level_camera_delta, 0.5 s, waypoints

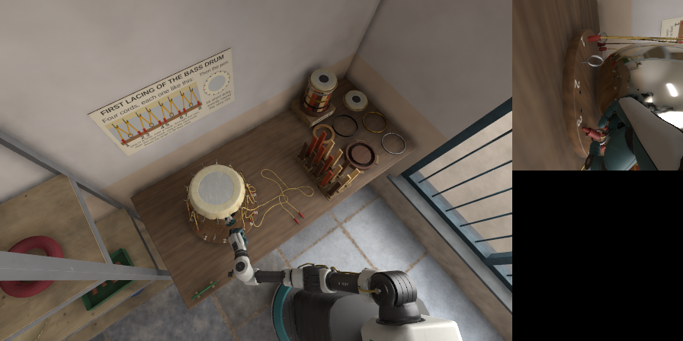R -26 1356 216, 39 70 60, -74 -15 65, 13, tips 17 27 106, 17 67 108, 6 43 74, -10 40 66, -21 39 60. Base. Camera 1405, 3 92 38, 100 -3 0

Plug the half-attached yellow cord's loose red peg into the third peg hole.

R492504506500500501501t500499501i500500500m500500499r500500499l499500499 B500500500
